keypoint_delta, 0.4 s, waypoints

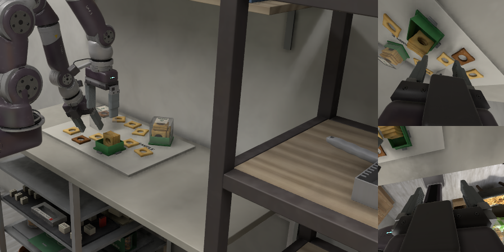R -236 547 1430, 0 100 0, 74 0 -67, 94. L -318 714 1681, 36 89 28, -92 29 28, 63. Base. Camera 796, 2 38 92, 100 -5 0

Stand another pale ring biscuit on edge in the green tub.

R500500500500500499500500499 L464496606449509367454535464 B500500500
